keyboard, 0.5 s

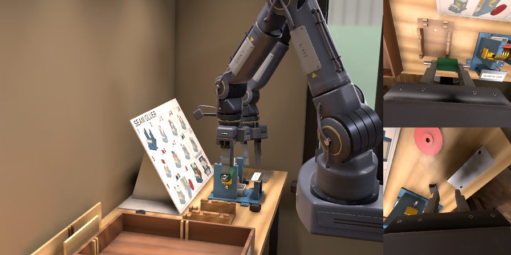R 212 480 1695, 9 98 -19, 90 0 44, 36. L 106 408 1384, -1 100 0, 26 0 96, 47. Base. Camera 552, 0 21 98, 100 -2 0

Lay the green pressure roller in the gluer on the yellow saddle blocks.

L> d15 r50 w109 x10
